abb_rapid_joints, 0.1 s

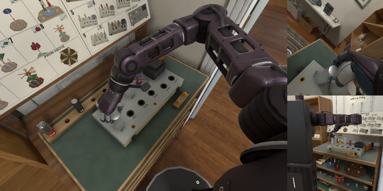R joints 90 70 -102 117 100 -45 -28, 422 -204 150, 1 1 -100, 39 92 1, 29, tips 11 17 104, 21 57 105, 6 60 104, -8 36 47, -18 35 43. Torso joints 698. Base. Camera 255 -15 614, 17 -54 -83, -96 -29 -1
MoveAbsJ [89.9,70.4,-102.4,116.8,99.9,-44.9,-27.9], vmax, fine, tool0;
g_MoveTo 29.0;
Set_thumb [10.9,17.1,104.5];
Set_index [20.5,57.5,105.0];
Set_middle [6.3,60.0,104.5];
Set_ring [-8.3,36.4,47.1];
Set_little [-18.4,35.2,42.6];
Set_torso [698.0];
Set_base [0.0,0.0,0.0];

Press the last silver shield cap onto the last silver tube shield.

MoveAbsJ [88.6,69.9,-103.1,115.9,99.7,-44.1,-28.7], vmax, fine, tool0;
g_MoveTo 14.3;
Set_thumb [16.8,50.7,92.4];
Set_index [18.2,41.5,100.3];
Set_middle [5.1,43.9,99.0];
Set_ring [-8.4,36.6,47.0];
Set_little [-18.0,34.8,43.4];
Set_torso [696.8];
Set_base [-0.1,0.1,0.0];
